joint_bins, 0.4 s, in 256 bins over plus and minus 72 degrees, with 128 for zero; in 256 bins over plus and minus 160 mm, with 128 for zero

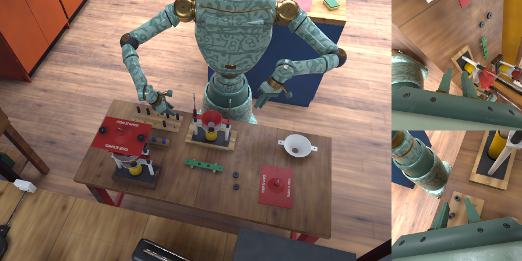R joints 56 63 -66 95 -103 89 -116, 418 -289 91, -20 49 -85, 93 37 0, 36. L joints 60 55 -61 129 86 -81 -52, 440 139 195, 32 -43 -84, 50 -68 54, 24. Torso joints 306. Base. Camera 1405 -39 1365, -56 -8 -82, -9 100 -3

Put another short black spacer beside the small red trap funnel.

124 124 127 126 127 122 130 84 128 128 128 128 128 128 128 55 128 128 128 128
